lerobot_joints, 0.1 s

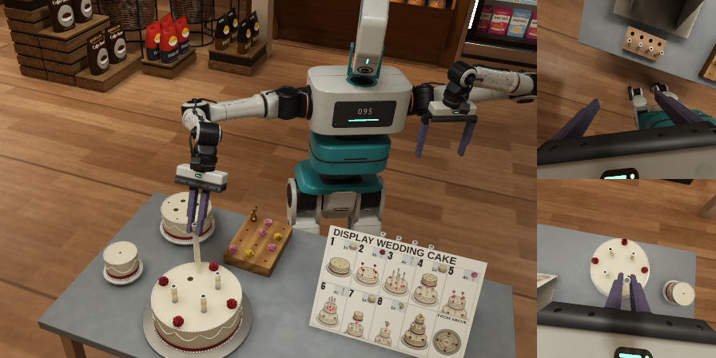R joints 89 78 -70 89 76 -89 34, 512 -549 1084, 38 -17 -91, -42 -91 -1, 15. L joints 127 54 -86 123 127 -105 75, 300 208 1167, 0 0 -100, 0 -100 0, 128. Torso joints 392. Base. Camera 1524 -502 1979, -80 12 -59, 11 99 4
{"right_j1.pos": 88.8, "right_j2.pos": 78.1, "right_j3.pos": -69.8, "right_j4.pos": 89.2, "right_j5.pos": 75.9, "right_j6.pos": -88.7, "right_j7.pos": 33.5, "right_grip.pos": 12, "left_j1.pos": 126.8, "left_j2.pos": 54.0, "left_j3.pos": -86.4, "left_j4.pos": 122.8, "left_j5.pos": 127.2, "left_j6.pos": -104.9, "left_j7.pos": 74.6, "left_grip.pos": 100, "t1.pos": 392.3, "forward.pos": 0.0, "left.pos": 0.0, "turn_left.pos": 0.0}

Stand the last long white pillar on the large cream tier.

{"right_j1.pos": 85.8, "right_j2.pos": 77.7, "right_j3.pos": -70.8, "right_j4.pos": 85.8, "right_j5.pos": 74.1, "right_j6.pos": -84.2, "right_j7.pos": 33.1, "right_grip.pos": 7, "left_j1.pos": 126.8, "left_j2.pos": 54.1, "left_j3.pos": -86.4, "left_j4.pos": 122.9, "left_j5.pos": 127.3, "left_j6.pos": -104.9, "left_j7.pos": 74.6, "left_grip.pos": 100, "t1.pos": 392.1, "forward.pos": -0.1, "left.pos": 0.0, "turn_left.pos": 0.0}
